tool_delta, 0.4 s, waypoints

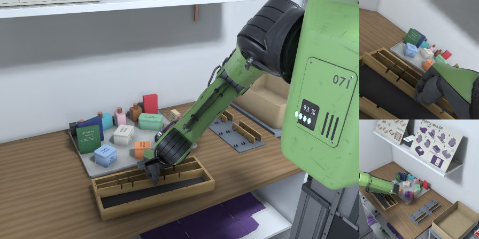R -65 618 762, -2 100 9, -40 -9 91, 0, tips 14 39 125, 21 54 126, 5 54 127, -10 40 66. Base. Camera 662, 1 48 88, 100 -2 0

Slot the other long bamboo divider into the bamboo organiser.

R500499511500500500499t500507498i499497499m500497499r500500500
